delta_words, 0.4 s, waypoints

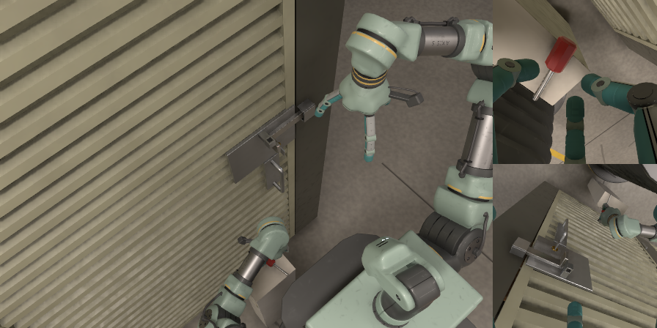R 154 797 498, 0 100 0, -78 0 -62, 142, tips 0 -82 147, 71 41 147, -71 41 147. L -56 1412 411, -6 99 9, -41 -11 91, 34, tips 0 15 146, 38 -22 147, -14 -8 147. Camera 2176, -9 89 46, 100 10 0

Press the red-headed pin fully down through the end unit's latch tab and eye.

R right 0 L down 14 open 1t500500500i503499500m500500500
